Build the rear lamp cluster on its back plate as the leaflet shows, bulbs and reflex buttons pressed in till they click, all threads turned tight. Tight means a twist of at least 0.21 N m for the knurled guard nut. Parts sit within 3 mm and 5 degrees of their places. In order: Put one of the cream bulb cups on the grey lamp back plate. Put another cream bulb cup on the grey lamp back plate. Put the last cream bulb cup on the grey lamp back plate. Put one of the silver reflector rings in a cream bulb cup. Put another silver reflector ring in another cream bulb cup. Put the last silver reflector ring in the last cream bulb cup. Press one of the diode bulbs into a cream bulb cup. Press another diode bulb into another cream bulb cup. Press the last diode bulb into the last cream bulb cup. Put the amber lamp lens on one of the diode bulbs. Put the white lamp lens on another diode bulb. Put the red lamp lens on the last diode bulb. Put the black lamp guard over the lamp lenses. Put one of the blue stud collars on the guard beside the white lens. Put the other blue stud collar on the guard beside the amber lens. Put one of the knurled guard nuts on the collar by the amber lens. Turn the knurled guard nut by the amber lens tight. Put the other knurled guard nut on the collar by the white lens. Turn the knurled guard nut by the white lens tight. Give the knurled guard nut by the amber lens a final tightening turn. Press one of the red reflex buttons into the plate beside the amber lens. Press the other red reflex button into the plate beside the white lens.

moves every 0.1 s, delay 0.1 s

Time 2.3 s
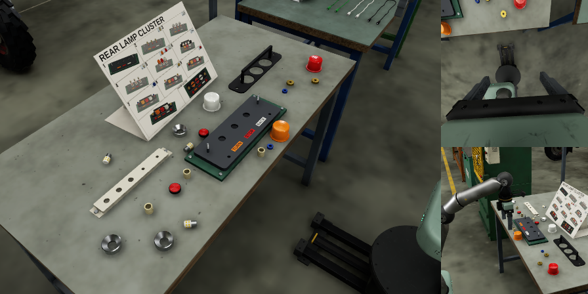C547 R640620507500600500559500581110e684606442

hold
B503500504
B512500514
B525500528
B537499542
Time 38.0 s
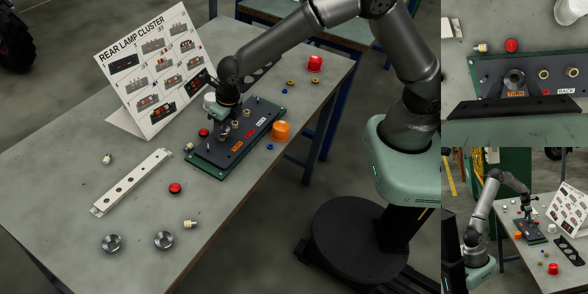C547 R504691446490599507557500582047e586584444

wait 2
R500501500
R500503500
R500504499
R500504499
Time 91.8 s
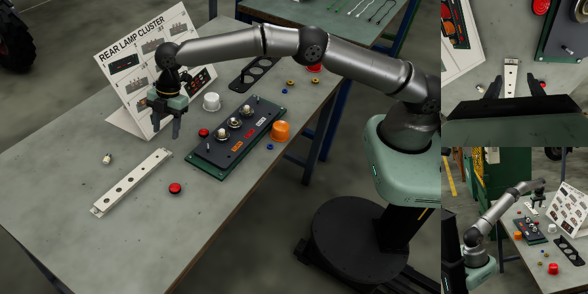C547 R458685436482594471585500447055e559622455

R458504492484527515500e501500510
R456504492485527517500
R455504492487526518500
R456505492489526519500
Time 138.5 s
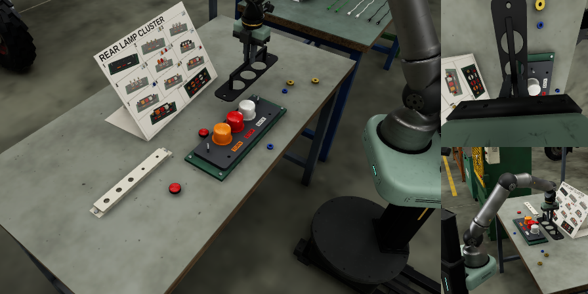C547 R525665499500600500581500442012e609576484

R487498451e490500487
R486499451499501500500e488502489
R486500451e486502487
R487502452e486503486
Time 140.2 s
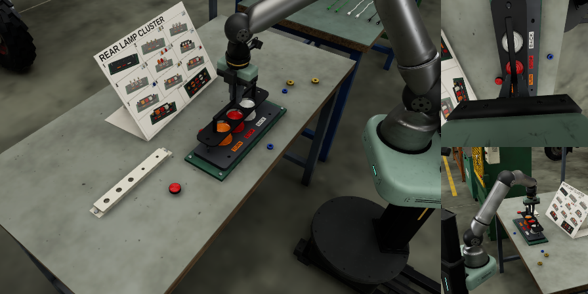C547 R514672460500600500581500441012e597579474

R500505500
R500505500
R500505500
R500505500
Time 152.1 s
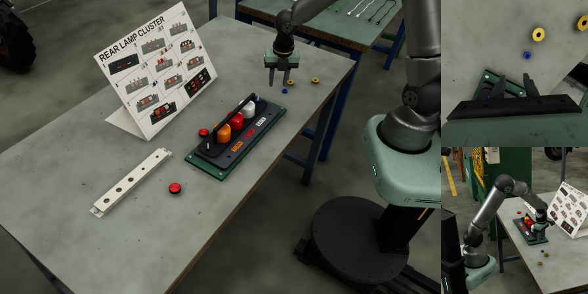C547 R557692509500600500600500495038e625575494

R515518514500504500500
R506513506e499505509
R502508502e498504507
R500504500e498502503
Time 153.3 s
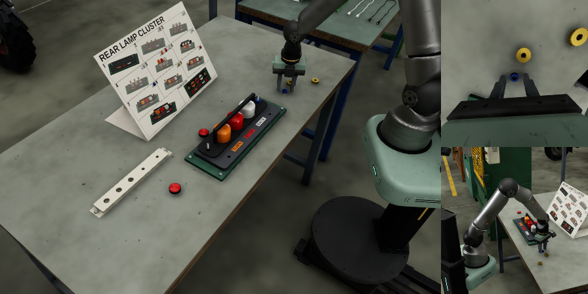C547 R563703514500600500599500490038e623578499

R500502500
hold
hold
hold
R500500500500500500472
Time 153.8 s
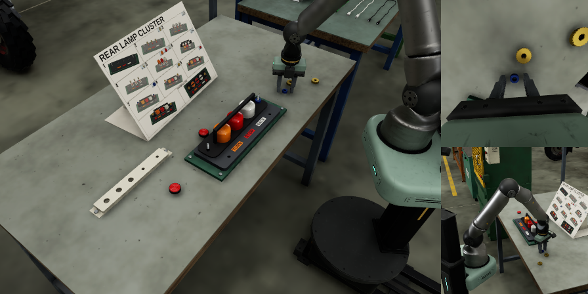C547 R563703514500600500599500490038e623578499

hold
hold
hold
R500496500
R500489499
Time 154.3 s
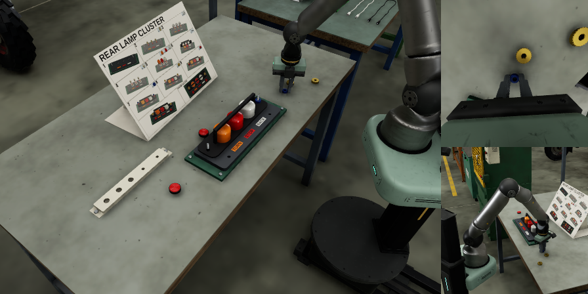C547 R563703514500600500599500490019e623578499

R499476499
R498462498
R495454493e516484477
R490452489500499499500e513486477
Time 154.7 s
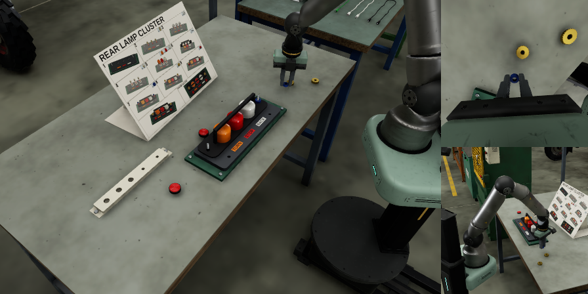C547 R562690513500600500599501490019e629572491

R485456483500498499500e507489477
R480461476500498500500e501491480
R475470469500497500500
R470481465499497500500
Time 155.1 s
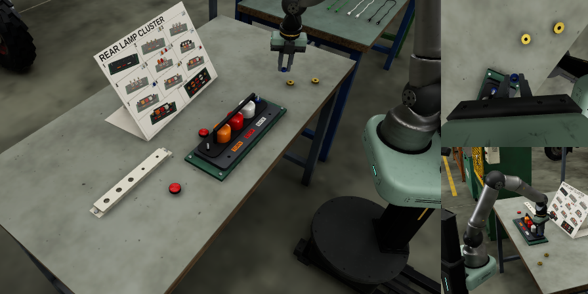C547 R555672504500600501600500493019e630568482

R468490462499497500500
R467496461500496500500
R466499460500496500500e476509504
R466500460500497500500e474511504
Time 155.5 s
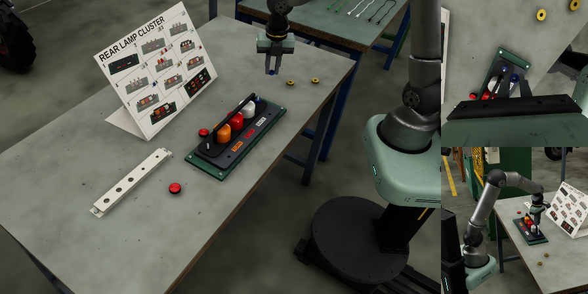C547 R541668487500600500600500498019e620571482

R467500460500496501500e472511501
R467500460500496501500e470512499
R467501461500497500500
R467501460500497500500
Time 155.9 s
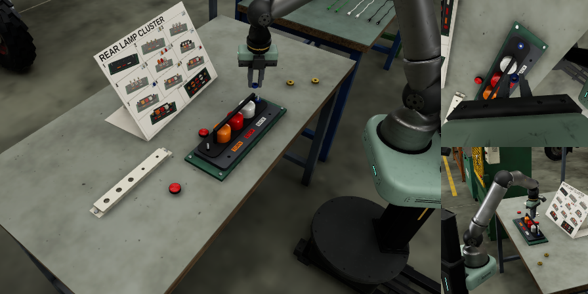C547 R526668470500600500600500503019e607576482

R467500460500496501500
R468500461500496501500
R467501460499496500500e466520489
R467504461500496500500e465523488
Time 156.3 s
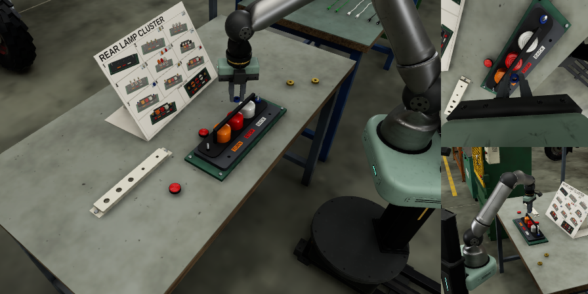C547 R511668452500600500600500509019e592584477

R468510462500497501500
R470518463500497501500
R475526470500497500500
R482532479500498500500
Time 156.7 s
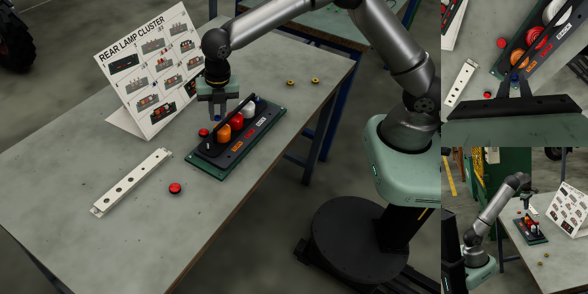C547 R497674436501600500599499514019e577595469

R490530488
R496523496e492511501
R499514499
R500507500
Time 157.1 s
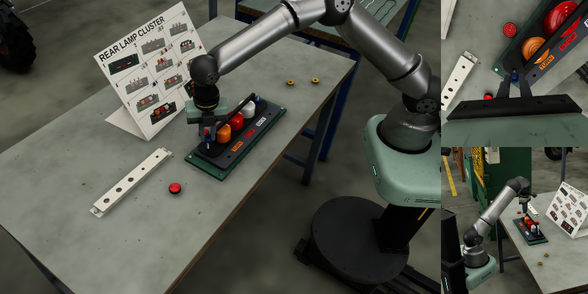C547 R493686432500600500599500515019e572601468

R500503500
hold
hold
hold
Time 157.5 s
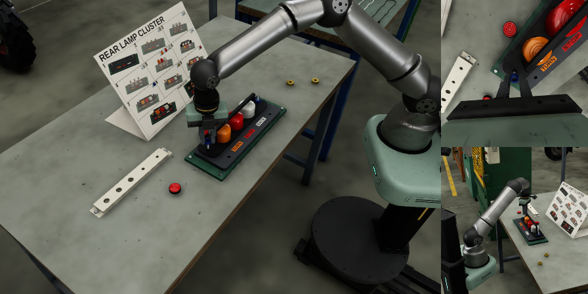C547 R493686432500600500599500515019e572601468

hold
R500502500
R500504500
R500505500
R500505499
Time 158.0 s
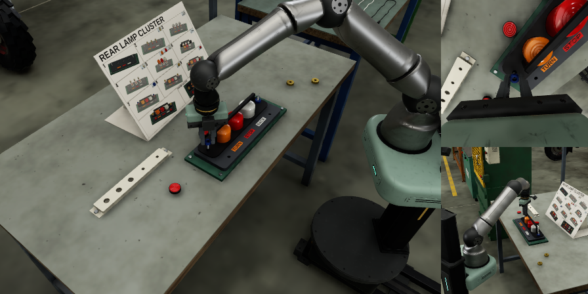C547 R493688432500600500599500515019e572602468

R500505499
R500505500
R500505500
R500505500
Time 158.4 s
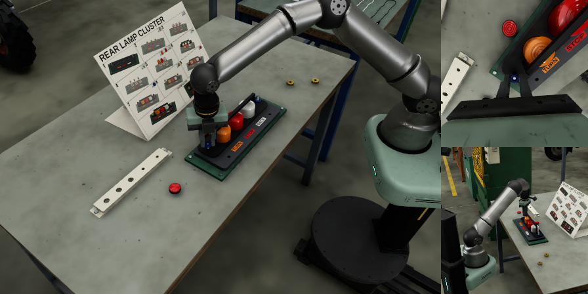C547 R493690431500600500599500515019e571602468

R500505500
R501505500
R501505500
R500505500
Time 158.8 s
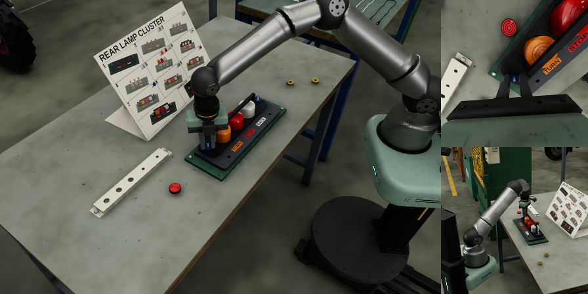C547 R494692431500600500599500515019e571603467

R500505500
R500505500
R500504500
R500503500
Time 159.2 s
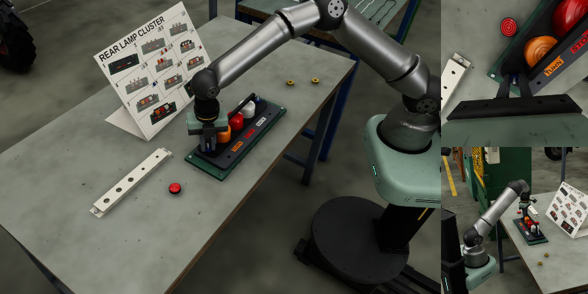C547 R494694431500600500599500515019e570604467

hold
hold
R500500500500500500527
hold
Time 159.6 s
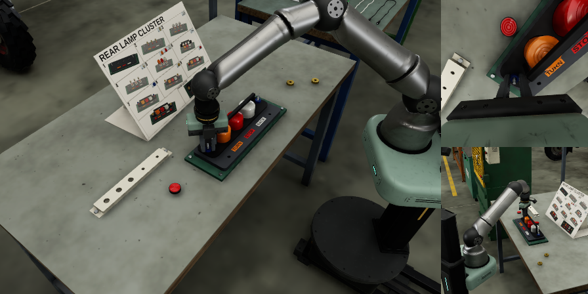C547 R494695431500600500599500515037e570604467

hold
hold
R500499500
R500492500
R500483501
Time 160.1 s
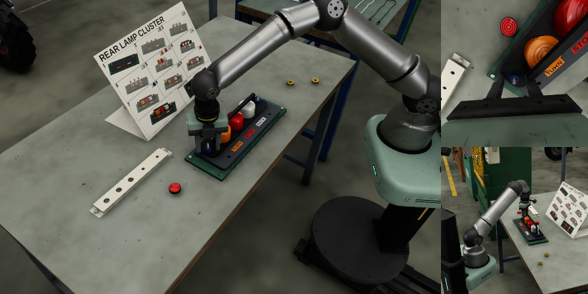C547 R494693431500600500599500515046e570603467

R502469502e509488503
R505458505e514483505
R513456513e521476508
R521462521e528473513
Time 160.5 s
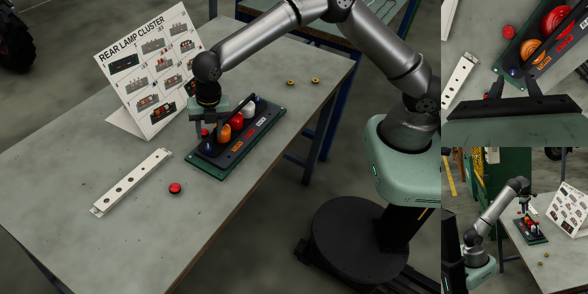C547 R496677434500600500599500515046e577596469

R529472528
R533482532
R536490535
R537496536
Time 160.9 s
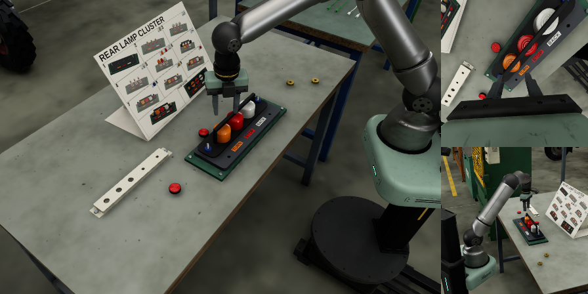C547 R510668448500600500599500515046e593583476

R537499536e537481514
R537499536e537483512
R537499536e537483507
R537500536e536483503
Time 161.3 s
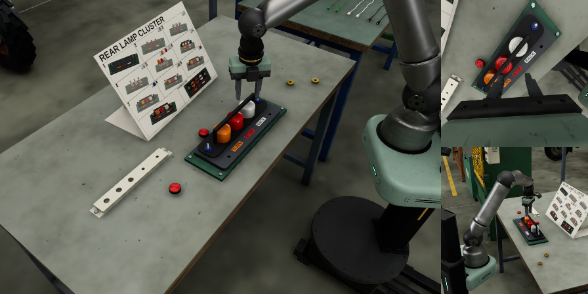C547 R527668464500600500599500515046e609575481

R537501536e535485500
R537500536
R536499536
R536500536
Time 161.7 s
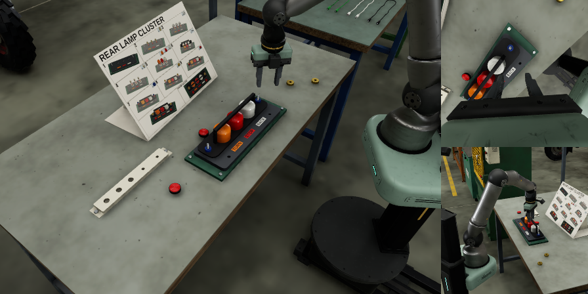C547 R543668480500600500599500515046e624568479

R537500536
R538500536
R537500536e522493489
R537500536e519495490
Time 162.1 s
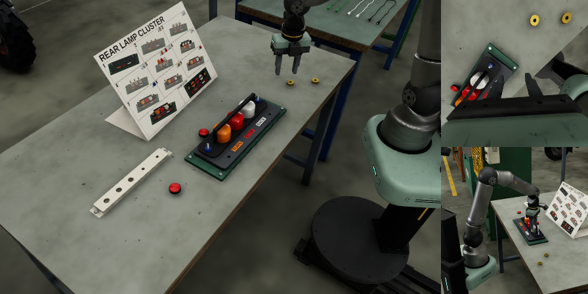C547 R560668496500600500599500515046e635565473

R537500537
R536500536
R537503536
R537507536
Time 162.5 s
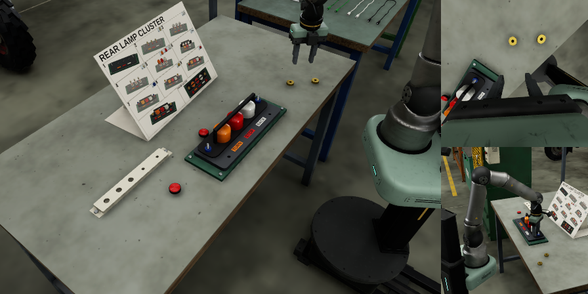C547 R576668512500600500599500515046e641563469

R534514534
R531523531
R526534525e509508532
R520541519
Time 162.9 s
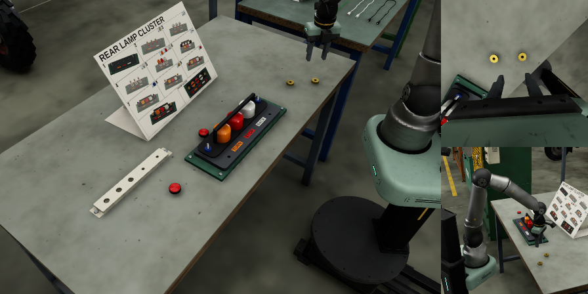C547 R590678525500600500599500515046e645565478

R512543512
R506541506
R503531502
R501520501
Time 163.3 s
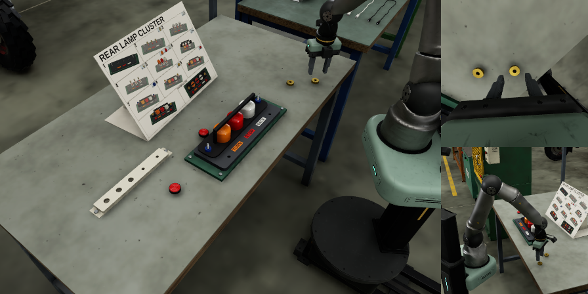C547 R594695529500600499599500515046e644571492

R500511500
R500505500
hold
R500500500
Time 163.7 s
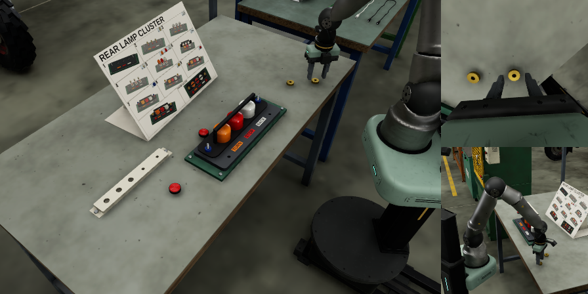C547 R594698529500600500599500515046e643572494

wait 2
R500505500
R500509500
R500510500
R499508500
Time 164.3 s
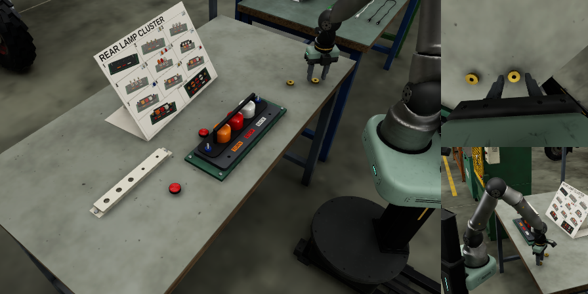C547 R594702529500600500599500515046e642573496

R500506500e501504506
R500504500
hold
hold
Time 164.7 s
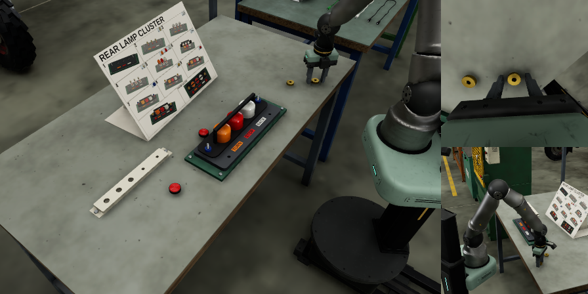C547 R594703529500600500599500515046e642574498

hold
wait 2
R500500500500499500471
hold
hold
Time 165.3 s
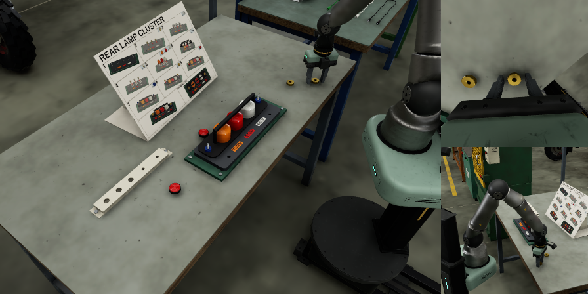C547 R594703529500600500599500516027e642574498

hold
R500495500
R500487500
R497475497500497500500
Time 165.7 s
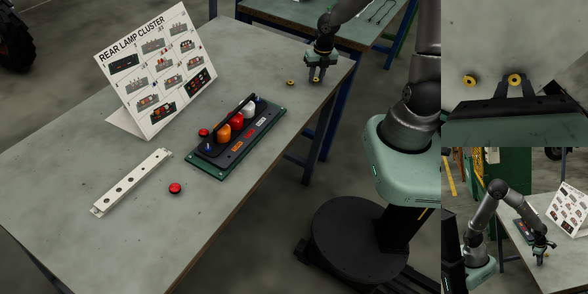C547 R594701529500600500599500516027e643573496

R491462492500492500500
R483459484500485500500
R475465475500477500500e501489476
R469475469499470500500e498494485
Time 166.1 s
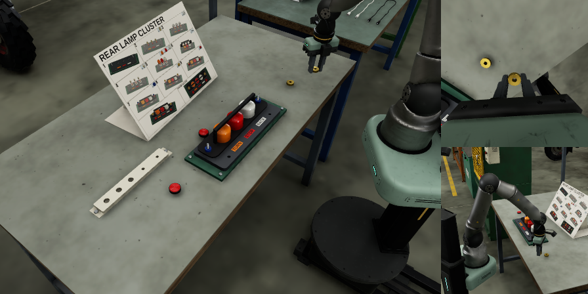C547 R587685522500600501593500538027e644567484

R466484466499467500500e494499495
R464491465500467500500e492502503
R464494465500467500500
R464495466499466500500
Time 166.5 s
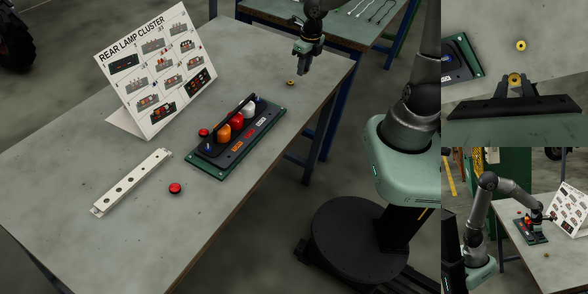C547 R571679507500600500562499578027e641568484

R464495466499466500500
R465495465500467501500
R464494464500467501500e480511517
R464494465500467500500
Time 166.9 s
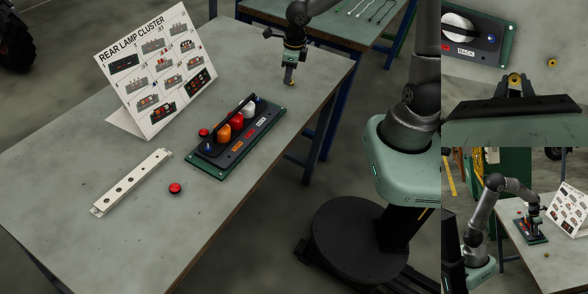C547 R555677491500600500515500599027e633571491

R465495466500467500500
R465495465500466500500
R465495465500466500500
R464495465499467500500e464521512
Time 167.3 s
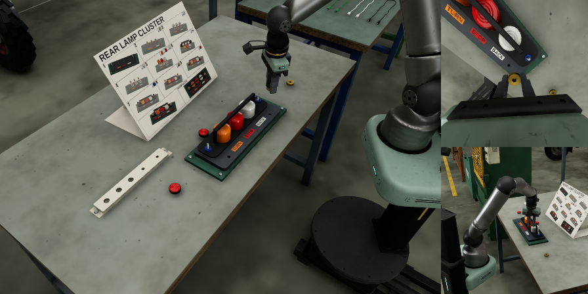C547 R539675476500600500464500593027e619578497

R464495465499467500500e463523509
R464495466500467501500e462523503
R464495465500467501500e461522498
R465495465500466500500e460523494
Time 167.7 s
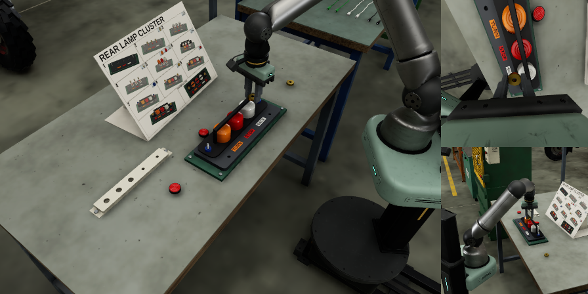C547 R523672461500600500423500564027e602589498

R465495465500466500500e460524490
R464495465500467501500e461524485
R464496465500467501500e462525481
R465502465500467501500
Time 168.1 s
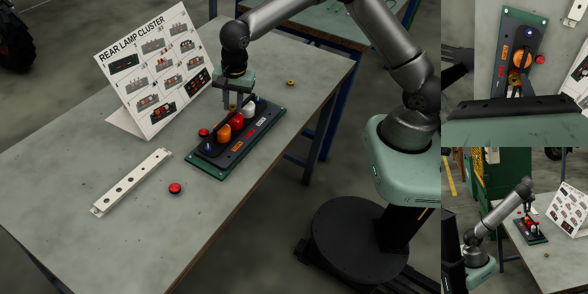C547 R508670445501600500401501517027e584600492

R465510466500467501500
R470520471500472501500
R479531479500480500500
R488532489500488501500
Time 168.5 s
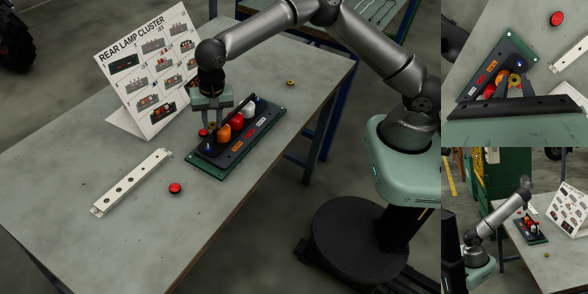C547 R495679433501600500403501475027e570612482

R494525495500495501500e492515500
R499515499
R500508500
R500503501
